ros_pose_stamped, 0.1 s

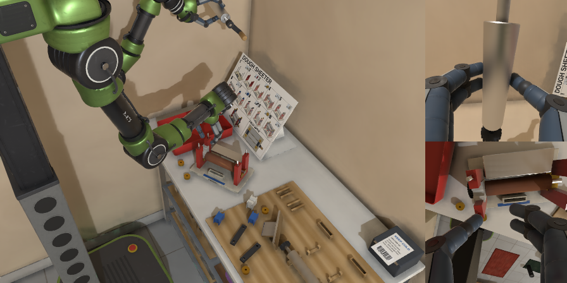R 500 -45 185, 1 -3 -100, 41 -91 3, 35, tips 0 -26 146, 12 26 147, -12 26 146. L 658 122 590, 95 -25 -17, -17 4 -98, 29, tips 0 24 144, 12 -22 146, -12 -22 146. Base. Camera -94 -996 1223, 39 61 -69, 84 -55 0
right_pose: {position: {x: 0.4996, y: -0.0455, z: 0.1848}, orientation: {x: 0.977, y: 0.211, z: 0.002, w: 0.014}}
right_gripper: {position: 0.0351}
right_thumb: {thumb_x: 0.0000, thumb_y: -0.0265, thumb_z: 0.1456}
right_index: {index_x: 0.0115, index_y: 0.0257, index_z: 0.1467}
right_middle: {middle_x: -0.0115, middle_y: 0.0258, middle_z: 0.1463}
left_pose: {position: {x: 0.6577, y: 0.1221, z: 0.5902}, orientation: {x: -0.467, y: 0.607, z: -0.510, w: 0.392}}
left_gripper: {position: 0.0288}
left_thumb: {thumb_x: 0.0000, thumb_y: 0.0238, thumb_z: 0.1444}
left_index: {index_x: 0.0115, index_y: -0.0222, index_z: 0.1459}
left_middle: {middle_x: -0.0115, middle_y: -0.0219, middle_z: 0.1461}
base: {forward: 0.0000, left: 0.0000, turn_left: 0.000}

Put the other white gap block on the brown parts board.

right_pose: {position: {x: 0.5008, y: -0.0088, z: 0.1612}, orientation: {x: 0.977, y: 0.215, z: 0.000, w: 0.001}}
right_gripper: {position: 0.0352}
right_thumb: {thumb_x: 0.0000, thumb_y: -0.0263, thumb_z: 0.1457}
right_index: {index_x: 0.0115, index_y: 0.0258, index_z: 0.1467}
right_middle: {middle_x: -0.0115, middle_y: 0.0260, middle_z: 0.1463}
left_pose: {position: {x: 0.6574, y: 0.1224, z: 0.5911}, orientation: {x: -0.466, y: 0.607, z: -0.510, w: 0.393}}
left_gripper: {position: 0.0140}
left_thumb: {thumb_x: 0.0000, thumb_y: -0.0060, thumb_z: 0.1307}
left_index: {index_x: 0.0115, index_y: 0.0016, index_z: 0.1367}
left_middle: {middle_x: -0.0115, middle_y: 0.0029, middle_z: 0.1353}
